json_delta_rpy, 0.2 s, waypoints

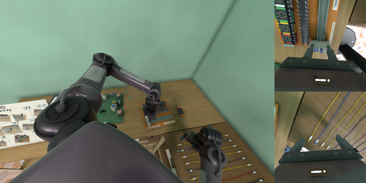R 431 -102 60, 0 0 -100, 0 -100 0, 110. L 396 202 75, 0 0 -100, -57 -82 0, 44. Base. Head 43 48. Camera 113 55 713, 49 46 -75, 68 -73 0

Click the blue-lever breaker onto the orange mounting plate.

{"right": {"position": {"x": 0.0, "y": -0.6, "z": -0.3}, "rotation": {"roll": 0.1, "pitch": 0.0, "yaw": 0.0}}, "left": {"position": {"x": 1.0, "y": -0.6, "z": 4.2}, "grip": 0.31}}
